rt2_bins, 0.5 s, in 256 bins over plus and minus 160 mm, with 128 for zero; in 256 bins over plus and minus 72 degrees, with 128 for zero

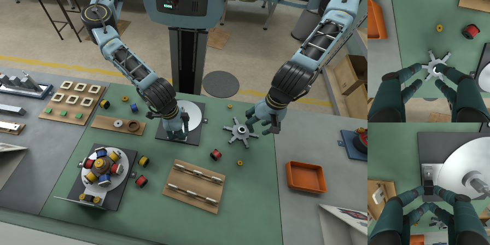R 523 80 61, -5 25 -97, -100 -1 5, 11, tips 19 -14 130, 19 14 131, -19 5 128, -19 -5 128. L 482 340 117, 0 0 -100, 0 -100 0, 26, tips 19 21 131, 19 -21 131, -19 -21 131, -19 21 131. Base. Camera 839 146 647, -52 -9 -85, -19 98 0

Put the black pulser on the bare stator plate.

0 128 128 123 128 128 128 255 128 128 128 128 128 128 128 128 128 128 128 128 128 128 128 128 128 128 195 128 128 128 128 128 128 128 128 128 128 128 128 128 128 128
